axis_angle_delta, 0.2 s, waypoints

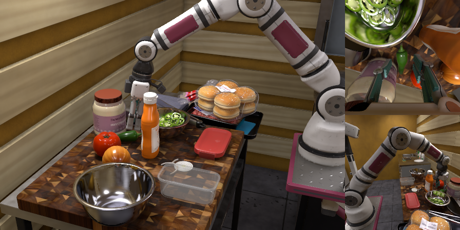R 892 152 114, 15 12 -98, -48 88 3, 53. Camera 391 1213 691, 29 -85 -43, -94 -33 2

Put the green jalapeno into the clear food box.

position: 0.2 0.2 -2.1
